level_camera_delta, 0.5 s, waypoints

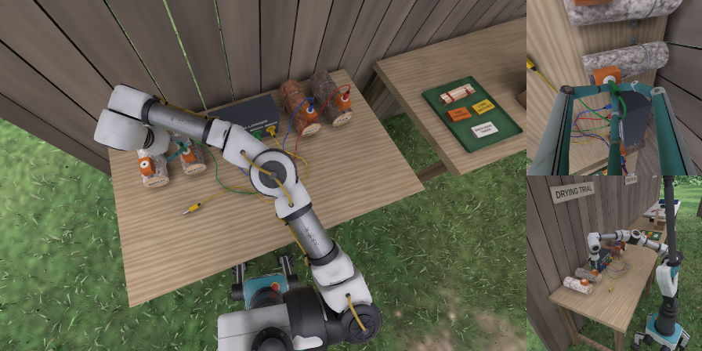R -290 685 373, 12 92 37, 28 -39 88, 10, tips 0 -11 198, 10 8 199, -8 7 199. Base. Camera 847, 0 93 36, 100 0 0

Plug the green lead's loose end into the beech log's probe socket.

R500524499500499500563t500541478i448469464m552468463 B500500500
